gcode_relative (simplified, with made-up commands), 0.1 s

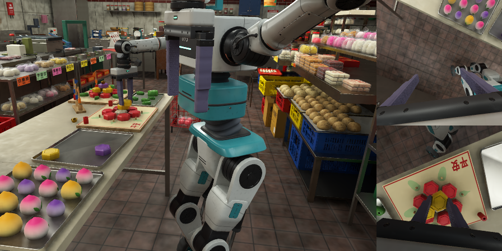R 263 -439 94, 0 0 -100, 88 47 0, 46. L 325 407 323, 0 0 -100, 0 -100 0, 128. Base. Camera 562 933 467, -40 -85 -34, -91 41 2

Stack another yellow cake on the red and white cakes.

T1 G91 G1 X-0.2 Y0.1 Z-1.2 A0.2 B0.0 C0.0 S43.7
